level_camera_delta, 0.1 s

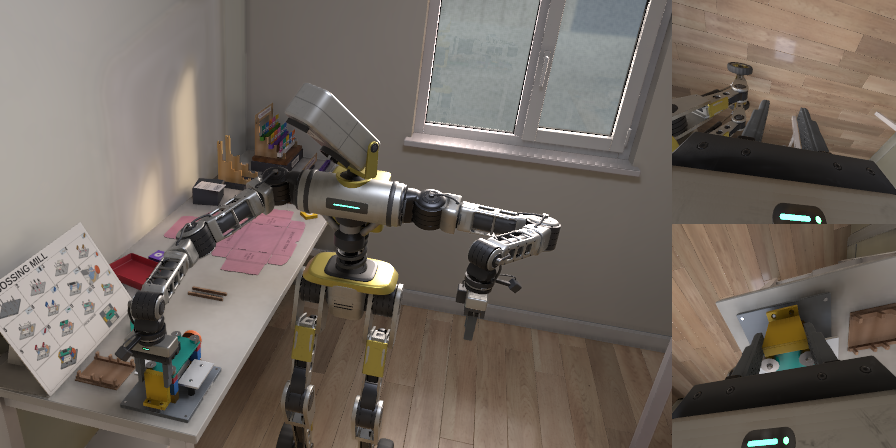R -372 975 1099, 0 100 1, -97 0 24, 55. L 376 843 1177, -1 100 1, -24 0 -97, 40. Base. Camera 1072, 3 44 90, 100 -6 0

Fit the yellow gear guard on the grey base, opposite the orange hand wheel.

R501504501500500500489 B500500500
